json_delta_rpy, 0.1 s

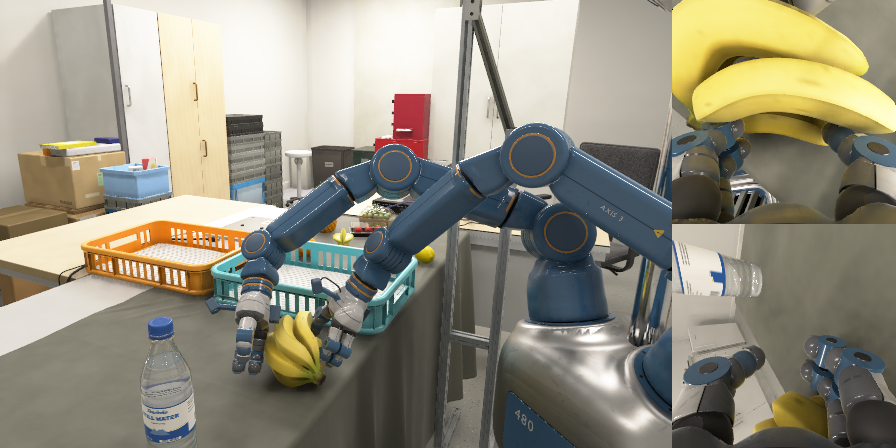R 628 -233 67, 30 70 -65, -15 -63 -76, 35, tips 0 -30 116, 15 28 117, -14 28 117. L 475 -270 55, 56 -11 -82, -7 -99 8, 70, tips 0 47 116, 11 -47 117, -15 -45 117. Camera 717 531 516, -31 -91 -26, -95 32 0

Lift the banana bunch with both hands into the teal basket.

{"right": {"position": {"x": -0.1, "y": 0.0, "z": 6.9}, "grip": 0.31}, "left": {"position": {"x": -0.7, "y": 0.3, "z": 6.9}}}
